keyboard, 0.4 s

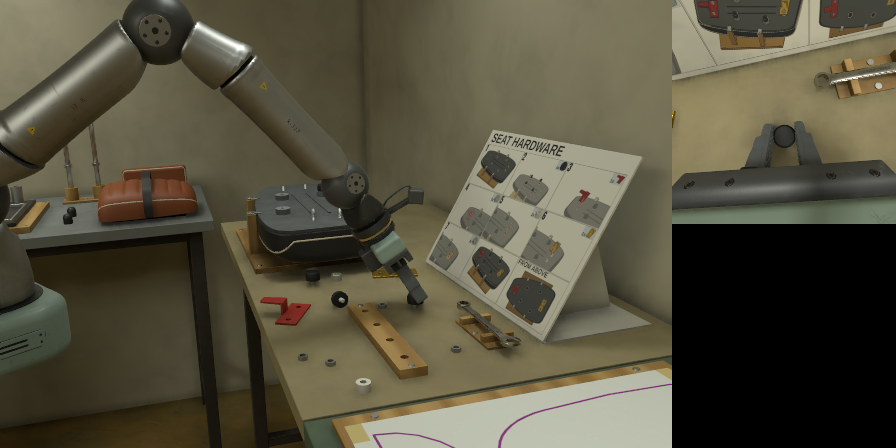R 121 388 1046, 51 86 7, 15 0 -99, 25. Base. Camera 418, -1 25 97, 100 4 0

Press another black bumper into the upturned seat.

> a17 r49 w29 q2 x25
